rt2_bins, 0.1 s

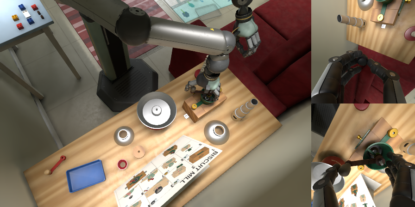R 621 8 176, 1 0 -100, 83 55 1, 114, tips 0 -67 145, 23 65 147, 0 65 147, -23 65 147. L 641 244 280, 53 0 -85, -85 5 -53, 21, tips 0 18 145, 23 -11 145, 0 -20 147, -23 -10 145. Base. Camera 741 -427 977, -26 28 -92, 70 72 2

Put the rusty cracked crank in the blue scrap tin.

0 128 128 128 128 128 128 49 128 131 128 128 126 128 128 126 128 128 126 128 128 128 128 128 128 128 242 128 128 128 128 128 128 128 128 128 128 128 128 128 128 128
